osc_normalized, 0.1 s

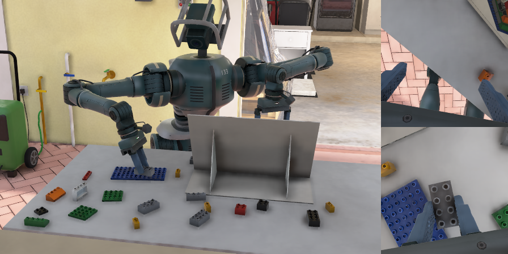R 404 -369 63, 24 28 -93, 78 -63 1, 31. L 388 138 140, -1 -1 -100, 0 -100 1, 110. Base. Camera 1867 -756 737, -88 34 -33, 36 93 1

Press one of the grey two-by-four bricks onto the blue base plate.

[-0.076, 0.058, -0.031, 0.003, 0.002, 0.094, 0.99, 0.000, 0.000, 0.000, 0.000, 0.000, 0.000, -1.00, 0.000, 0.000, 0.000]
